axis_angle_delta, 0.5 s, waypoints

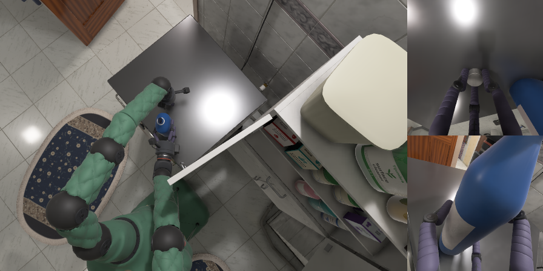R 460 380 946, 68 70 -21, 49 -22 85, 86. L 536 476 877, 0 0 -100, 2 -100 0, 30. Camera 470 139 2086, 7 8 -99, 76 -65 0

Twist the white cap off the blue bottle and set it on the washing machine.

right position: 0.0 0.0 0.0; rotation: 0.77 -0.64 -0.02 0.4; gripper: 10.2
left position: 0.0 0.0 0.0; gripper: 5.9
